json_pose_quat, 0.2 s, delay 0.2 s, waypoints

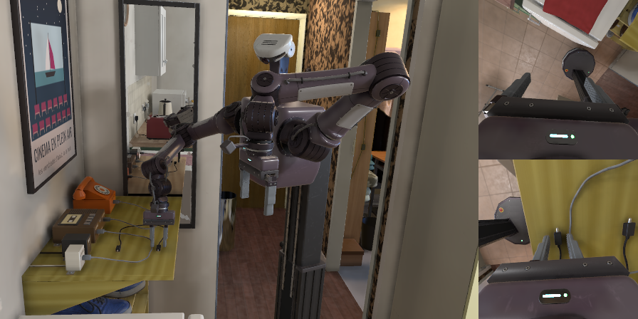R 406 -186 24, 9 20 -98, 92 -38 0, 34. L 320 357 375, 0 0 -100, 0 -100 0, 110. Base. Camera 797 1174 732, -45 -86 -26, -89 45 5
{"right": {"position": [0.406, -0.186, 0.024], "rotation": [0.058, -0.826, -0.553, -0.090], "gripper": 0.034}, "left": {"position": [0.320, 0.357, 0.375], "rotation": [0.001, 1.000, -0.001, -0.002], "gripper": 0.110}, "base": [0.000, 0.000, 0.000]}

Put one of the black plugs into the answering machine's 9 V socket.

{"right": {"position": [0.405, -0.187, 0.019], "rotation": [0.060, -0.827, -0.552, -0.086]}, "left": {"position": [0.319, 0.358, 0.375], "rotation": [0.001, 1.000, -0.001, -0.001]}, "base": [0.000, 0.000, 0.001]}
